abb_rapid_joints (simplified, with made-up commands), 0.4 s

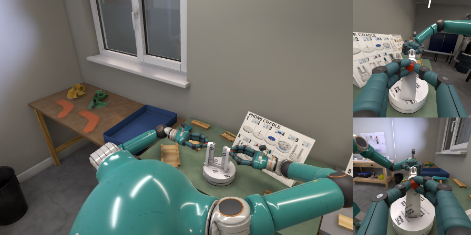R joints 117 71 -111 93 30 61 137, 512 -61 162, -14 99 0, 99 14 6, 4, tips 0 -10 144, 12 11 145, -12 12 145. L joints 47 50 -9 112 -57 48 -148, 494 72 163, 15 -99 0, -99 -15 6, 4, tips 0 10 144, 12 -10 145, -12 -12 144. Torso joints 328. Base. Camera -294 -351 855, 69 51 -52, 59 -81 -2
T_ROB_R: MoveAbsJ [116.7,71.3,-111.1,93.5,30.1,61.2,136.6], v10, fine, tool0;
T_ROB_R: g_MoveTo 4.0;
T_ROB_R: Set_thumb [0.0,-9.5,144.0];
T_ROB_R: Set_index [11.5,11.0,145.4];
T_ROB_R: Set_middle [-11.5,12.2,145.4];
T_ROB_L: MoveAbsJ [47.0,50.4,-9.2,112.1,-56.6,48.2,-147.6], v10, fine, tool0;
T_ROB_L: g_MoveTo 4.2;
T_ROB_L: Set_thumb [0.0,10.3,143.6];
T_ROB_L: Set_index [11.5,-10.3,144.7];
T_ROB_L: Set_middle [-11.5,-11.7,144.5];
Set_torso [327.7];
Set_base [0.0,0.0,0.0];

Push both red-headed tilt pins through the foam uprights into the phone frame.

T_ROB_R: MoveAbsJ [117.3,70.1,-111.4,93.5,30.5,61.0,139.5], v20, fine, tool0;
T_ROB_R: g_MoveTo 0.0;
T_ROB_R: Set_thumb [0.0,17.4,128.0];
T_ROB_R: Set_index [11.5,-10.5,135.4];
T_ROB_R: Set_middle [-11.5,-10.1,135.3];
T_ROB_L: MoveAbsJ [47.5,49.3,-9.7,112.2,-57.6,48.3,-150.0], v20, fine, tool0;
T_ROB_L: g_MoveTo 0.0;
T_ROB_L: Set_thumb [0.0,-16.6,127.7];
T_ROB_L: Set_index [11.5,10.9,134.9];
T_ROB_L: Set_middle [-11.5,9.3,135.5];
Set_base [0.1,0.0,0.0];
